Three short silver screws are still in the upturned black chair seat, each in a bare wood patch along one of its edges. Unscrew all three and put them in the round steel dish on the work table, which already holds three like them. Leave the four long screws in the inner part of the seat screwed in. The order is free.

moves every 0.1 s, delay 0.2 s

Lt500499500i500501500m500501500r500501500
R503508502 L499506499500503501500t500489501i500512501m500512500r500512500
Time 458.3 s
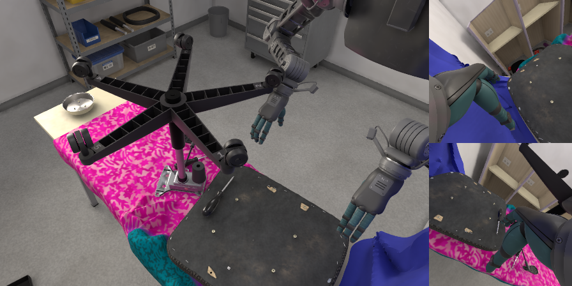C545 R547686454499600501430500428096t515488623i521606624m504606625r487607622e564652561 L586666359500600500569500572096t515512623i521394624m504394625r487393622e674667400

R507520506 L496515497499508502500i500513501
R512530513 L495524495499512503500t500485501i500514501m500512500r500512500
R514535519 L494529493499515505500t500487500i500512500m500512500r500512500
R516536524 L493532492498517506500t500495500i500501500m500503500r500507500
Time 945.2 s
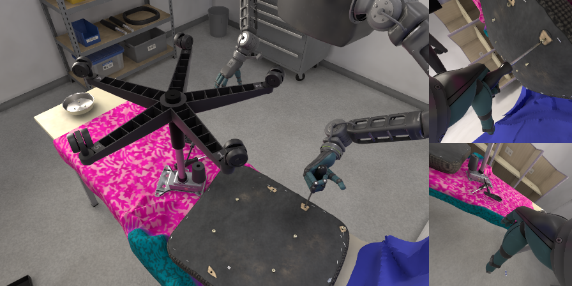C545 R517718560499600500420499440096t515488623i521606624m504606625r487607622e539616648 L581695394510521403597478506025t477506613i520464572m505466570r491472566e660620407

hold
L500501501
L498501501500504500500
L495501500500512500500
L497501499500509500500
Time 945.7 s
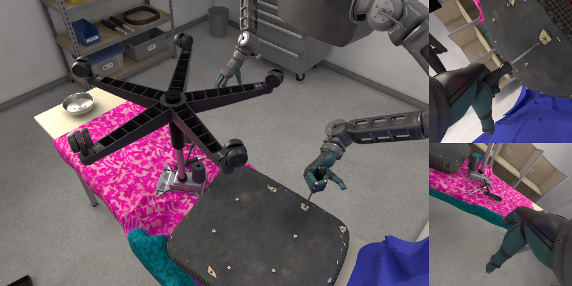C545 R517718560499600500420499440096t515488623i521606624m504606625r487607622e539616648 L581695394511521403597478506025t477506613i520464572m505466570r491472566e660620407

L503501500500495500500
L506501502500485500500
L508500505499481500500
L506501505
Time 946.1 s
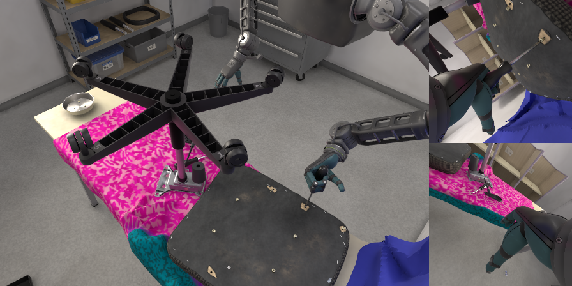C545 R517719560499600500420500440096t515488623i521606624m504606625r487607622e539616648 L581695393505521402598478500025t477506613i520464572m505466570r491472566e660618406

L498502501500504500500
L493501498500515500500
L492501498500519500500
L495501499
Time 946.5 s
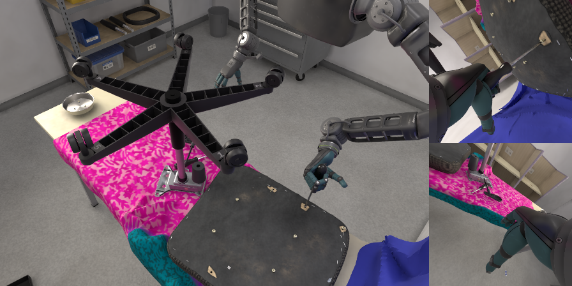C545 R517718560499600500420499440096t515488623i521606624m504606625r487607622e539616648 L582695395517521404597479512025t477506613i520464572m505466570r491472566e659622407

L502501500500496500500
L506500502499485500500
L508501503500481500500
hold
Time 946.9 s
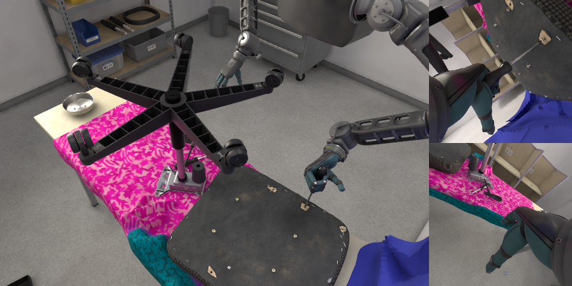C545 R517719560499600500420499440096t515488623i521606624m504606625r487607622e539616648 L581695394505521402598479500025t477506613i520464572m505466570r491472566e661618407

L499500501499504500500
L496500500499511500500
hold
L499501500
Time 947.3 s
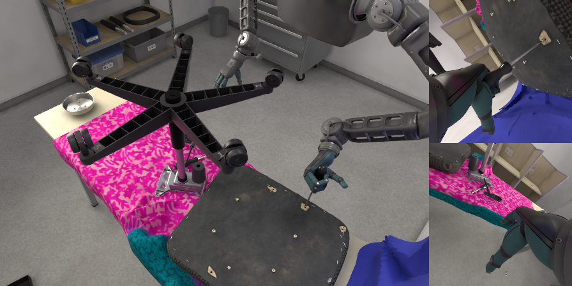C545 R517718560499600500420499440096t515488623i521606624m504606625r487607622e539616648 L582695394517521404597479512025t477506613i520464572m505466570r491472566e659622407

hold
hold
L502501500500496500500
L504501501500490500500
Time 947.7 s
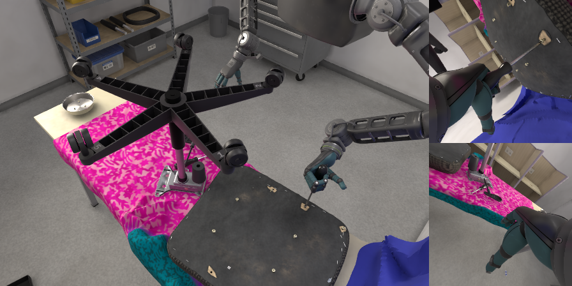C545 R517718560499600500420499440096t515488623i521606624m504606625r487607622e539616648 L582695394511521403598479507025t477506613i520464572m505466570r491472566e660620407

L506501503500485500500
L507501505499483500500
L507501505499482500500
L506501504500482499500
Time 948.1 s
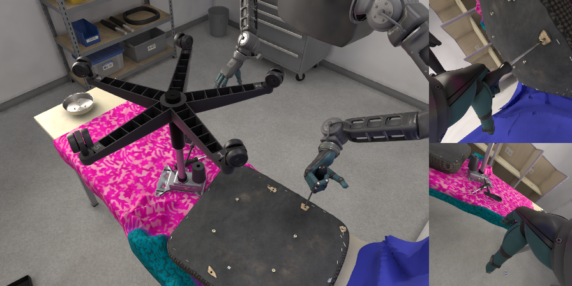C545 R517718560499600500420500440096t515488623i521606624m504606625r487607622e539616648 L583696394520521404597479515025t477506613i520464572m505466570r491472566e658624408

L505501504500483499500
L506500506499483500500
L507501507499482500500
L506501505500482500500
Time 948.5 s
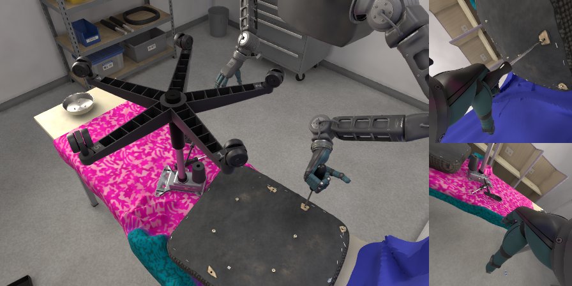C545 R517718560499600500420499440096t515488623i521606624m504606625r487607622e539616648 L587696396546521414588478542025t477506613i520464572m505466570r491472566e654632411

L503501504500487499500
L502500503499493499500
hold
hold
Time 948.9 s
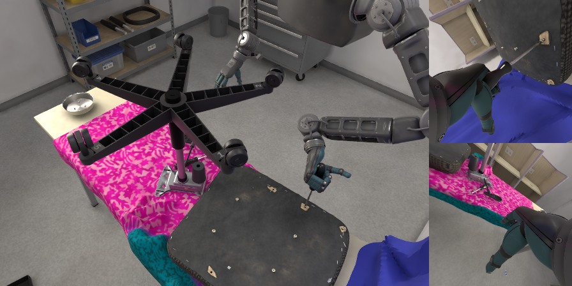C545 R517718560499600500420499440096t515488623i521606624m504606625r487607622e539616648 L590696399563521426577479560025t477506613i520464572m505466570r491472566e650639414

hold
L499501498500505500500
L497501496500512500500
L495501494500517499500
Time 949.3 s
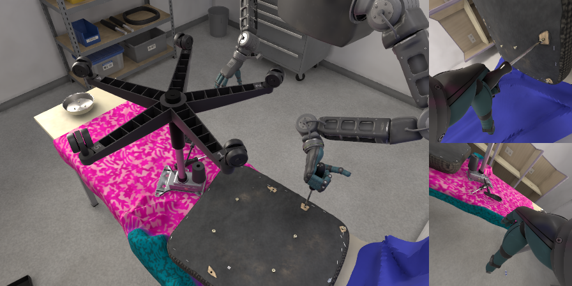C545 R517718560499600500420499440096t515488623i521606624m504606625r487607622e539616648 L591696399566520428575479563025t477506613i520464572m505466570r491472566e650640414

L493501494500520499500
L492501494500520499500
L494501495500520500500
L493501495500520500500
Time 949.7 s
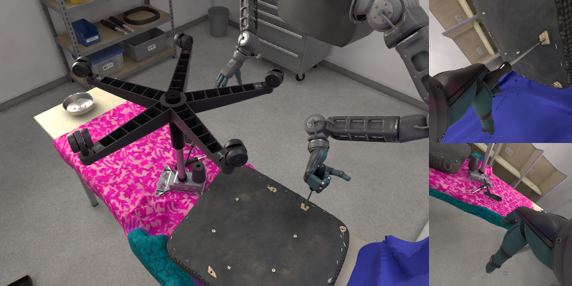C545 R517718560499600500420500440096t515488623i521606624m504606625r487607622e539616648 L588696397549521415587479545025t477506613i520464572m505466570r491472566e654633411

L492501497499520499500
L491501498499520499500
L492501497500520500500
L492500497500520500500
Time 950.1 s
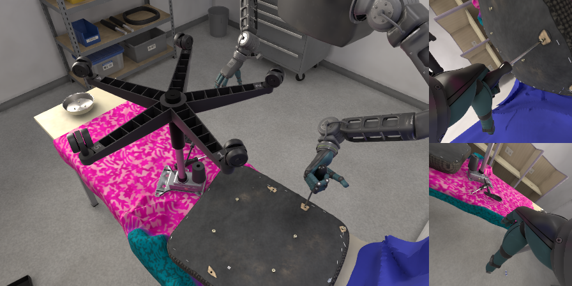C545 R517718560499600500420500440096t515488623i521606624m504606625r487607622e539616648 L583696394523521405596478518025t477506613i520464572m505466570r491472566e659625408

L492500498500519500500
L491501499500519500500
L491501499500520500500
L491501500500520500500
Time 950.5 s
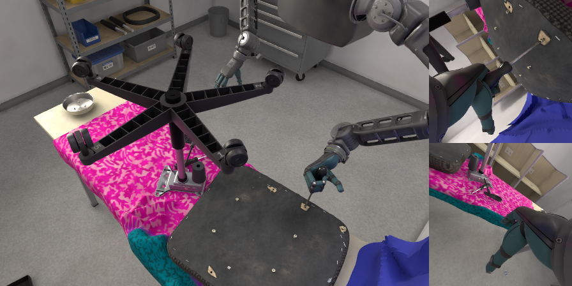C545 R517718560499600500420500440096t515488623i521606624m504606625r487607622e539616648 L579696394495521402597478490025t477506613i520464572m505466570r491472566e662616407

L492500502499519500500
L494500502499515500500
L497501500500508500500
hold
